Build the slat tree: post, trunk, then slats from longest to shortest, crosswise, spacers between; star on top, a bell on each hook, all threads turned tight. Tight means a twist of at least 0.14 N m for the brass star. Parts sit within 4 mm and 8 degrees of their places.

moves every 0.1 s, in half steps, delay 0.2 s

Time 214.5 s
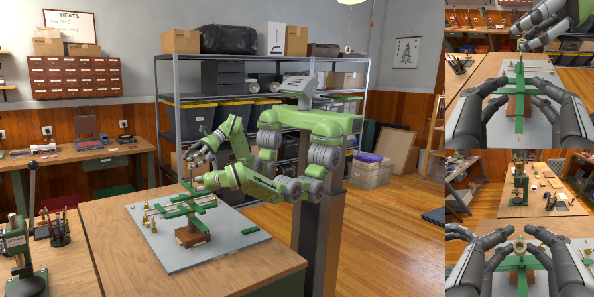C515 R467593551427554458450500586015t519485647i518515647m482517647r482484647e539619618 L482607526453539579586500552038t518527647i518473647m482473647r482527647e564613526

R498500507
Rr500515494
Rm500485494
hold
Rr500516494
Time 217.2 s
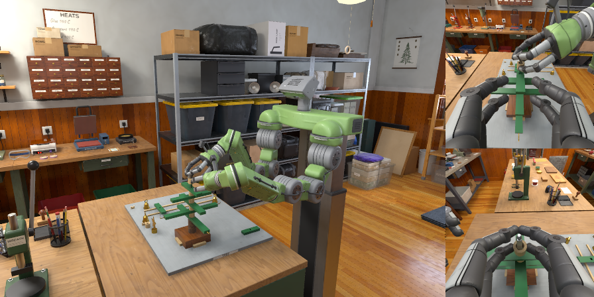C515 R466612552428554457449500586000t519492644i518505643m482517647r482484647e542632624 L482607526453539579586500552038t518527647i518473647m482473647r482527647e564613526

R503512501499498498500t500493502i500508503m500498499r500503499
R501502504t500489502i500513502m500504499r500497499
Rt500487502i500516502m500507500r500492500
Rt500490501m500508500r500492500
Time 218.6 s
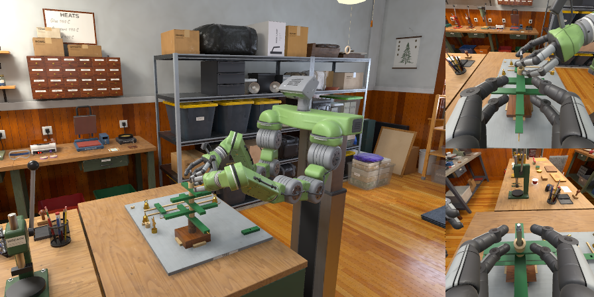C515 R471610554428555457449500586033t519476647i518525647m482525646r482475647e545631626 L482607526453539579586500552038t518527647i518473647m482473647r482527647e564613526

R497486528536470494500i500502501m500501501r500498501
R480498528547462495500
R474502528552458497500
R475502527552460504500t500499500
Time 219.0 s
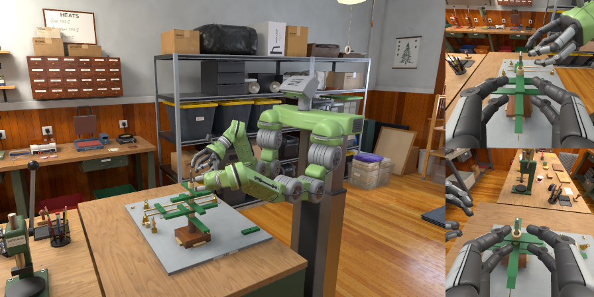C515 R474605560437565458435485575027t519478646i518521646m482522646r482479646e541622626 L483607526453539579586500552038t518527647i518473647m482473647r482527647e564613526

R477504527551462508500
R480506528549464513500
R478506529546464516500
R476508529542466519500
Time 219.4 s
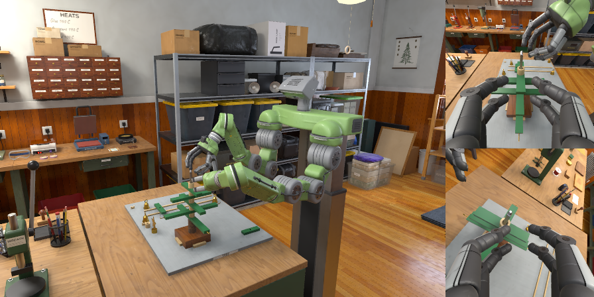C515 R468606566446578469418460541029t519477647i518522647m482522646r482477647e536615624 L482607526453539579586500552038t518527647i518473647m482473647r482527647e564613526

R476510529538466519500
R477510531535466518500
R475512532533466516500
R475514532532464513500
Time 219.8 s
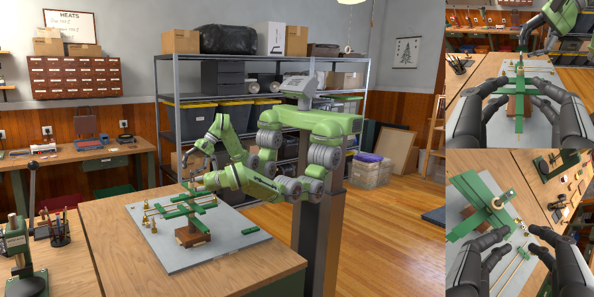C515 R463608572442579478419442504029t519477647i518522647m482522647r482477647e534617624 L482607526453539579586500552038t518527647i518473647m482473647r482527647e564613526

R475516532530462509500
R475518532532462506500
R475518532532462506500
R475518532533458504500
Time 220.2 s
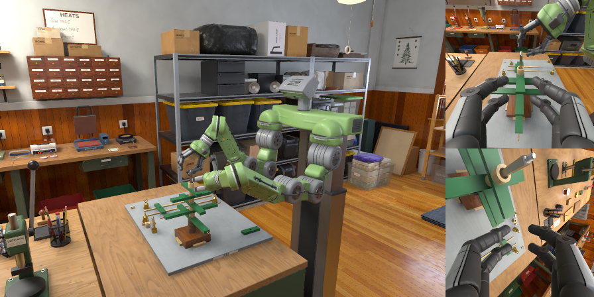C515 R458611578441578480427438473029t519477647i518522647m482522646r482477647e531620625 L482607526453539579586500552038t518527647i518473647m482473647r482527647e564613526

R475518532535456503500
R473520532535452503500
R473520532535448503500
R473522532534444501500
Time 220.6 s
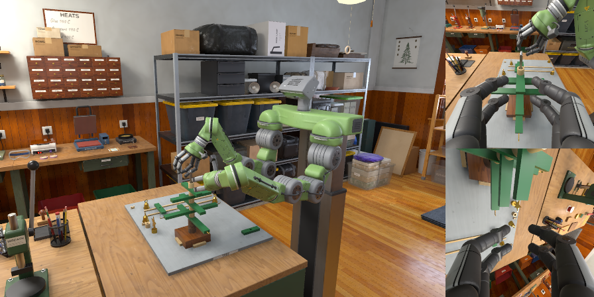C515 R452616584445581482442447438029t519477647i518522647m482522647r482477647e527622628 L482607526453539579586500552038t518527647i518473647m482473647r482527647e564613526

R473524532536440500500
R473524532537438498500
R473526532539438495500e476478510
R473526532542440494500
